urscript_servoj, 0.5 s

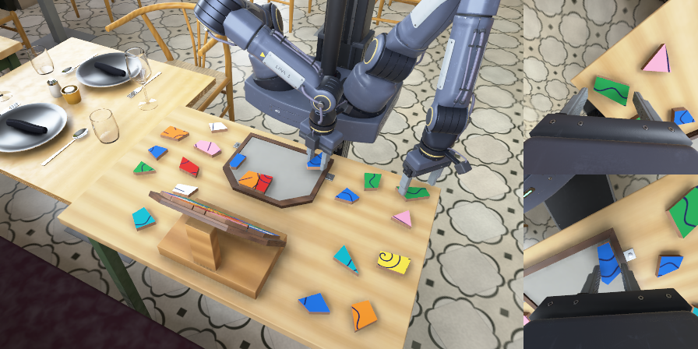R joints -21 66 40 101 -62 59 -67, 315 124 45, -1 0 -100, 27 96 0, 37. L joints 24 16 -20 131 -25 22 31, 259 390 37, 0 0 -100, 78 -62 0, 84. Torso joints 488. Base. Camera 1048 374 789, -60 -35 -72, -50 87 -1
servoj([-0.3697, 1.1507, 0.6921, 1.7696, -1.0789, 1.0373, -1.1732]) # right
rq_move(170) # right
servoj([0.4147, 0.2848, -0.3519, 2.2831, -0.4329, 0.3790, 0.5464]) # left
rq_move(61) # left
set_torso([0.488])
set_base([0.000, 0.000, 0.0000])

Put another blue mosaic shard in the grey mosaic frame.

servoj([-0.3741, 1.1862, 0.6638, 1.7696, -1.1120, 1.0046, -1.1717]) # right
rq_move(193) # right
servoj([0.4297, 0.3517, -0.3581, 2.2811, -0.4349, 0.3106, 0.5496]) # left
